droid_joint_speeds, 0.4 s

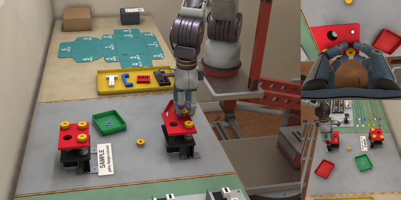R joints -59 27 102 0 51 151, 587 464 921, 0 -1 -100, -4 -100 1, 12, tips 19 -14 147, 18 14 147, -18 14 146, -18 -14 147. Torso joints 342. Camera 839 1392 1502, -14 -86 -50, -99 16 0

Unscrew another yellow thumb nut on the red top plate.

[0.00, 0.00, 0.00, 0.01, 0.00, 0.57, 1.00, 0.000, 0.015, 0.000, 0.000, -0.015, 0.000, 0.000, -0.014, 0.000, 0.000, 0.013, 0.000, 0.000]
